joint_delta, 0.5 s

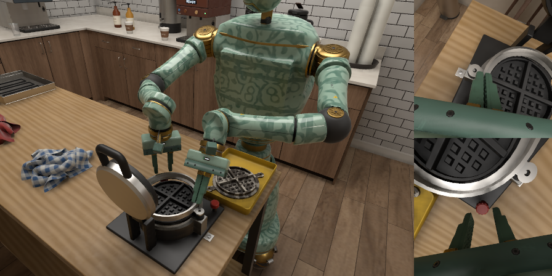R joints 72 16 -62 78 105 -128 -132, 556 -97 79, 0 0 -100, 76 -65 0, 33. L joints 84 20 -88 90 65 -97 -63, 625 80 103, 64 11 -76, 19 -98 2, 2. Torso joints 290. Base. Camera 1044 348 604, -73 -43 -53, -53 85 4

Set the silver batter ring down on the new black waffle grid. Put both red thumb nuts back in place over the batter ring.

L489499495493484516498498
